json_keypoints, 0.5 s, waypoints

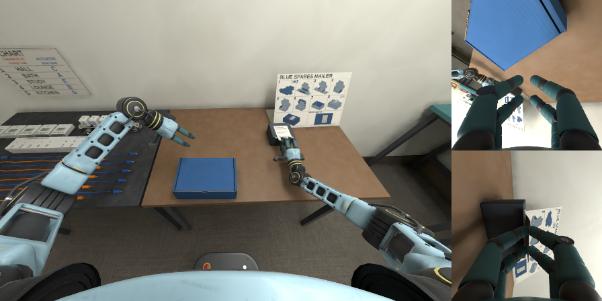R 649 -307 897, 100 4 0, 0 0 100, 0, tips 19 -4 130, 19 8 130, -19 8 131, -19 -5 131. L 540 153 1021, 17 -56 -81, 69 66 -31, 10, tips 19 13 131, 19 -13 131, -19 -13 131, -19 13 131. Base. Head 0 52. Camera 130 0 1472, 62 0 -79, 0 -100 0
{"right": {"points": [529.5, -311.3, 897.4, 649.4, -307.1, 887.4, 649.4, -307.0, 907.4], "thumb": [18.7, -3.6, 130.5], "index": [18.6, 8.4, 130.4], "middle": [-18.6, 7.7, 130.8], "ring": [-18.6, -5.5, 131.0]}, "left": {"points": [518.6, 220.9, 1118.3, 549.8, 163.1, 1016.9, 529.3, 143.6, 1026.0], "thumb": [18.7, 12.9, 131.3], "index": [18.6, -13.0, 131.1], "middle": [-18.6, -13.1, 131.0], "ring": [-18.6, 13.0, 131.0]}, "base": [0.0, 0.0, 0.000], "head": [0.002, 0.902]}

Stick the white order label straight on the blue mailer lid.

{"right": {"points": [528.5, -311.9, 910.6, 648.4, -307.7, 900.1, 648.5, -307.6, 920.1], "thumb": [18.8, 9.9, 123.1], "index": [18.6, -13.2, 118.7], "middle": [-18.6, -14.0, 118.1], "ring": [-18.6, 17.0, 117.4]}, "left": {"points": [518.3, 220.9, 1118.6, 549.5, 163.1, 1017.1, 529.0, 143.6, 1026.2], "thumb": [18.7, 13.1, 131.4], "index": [18.6, -12.8, 130.7], "middle": [-18.6, -13.5, 131.1], "ring": [-18.6, 13.0, 131.1]}, "base": [0.6, -0.7, 0.000], "head": [0.015, 0.904]}
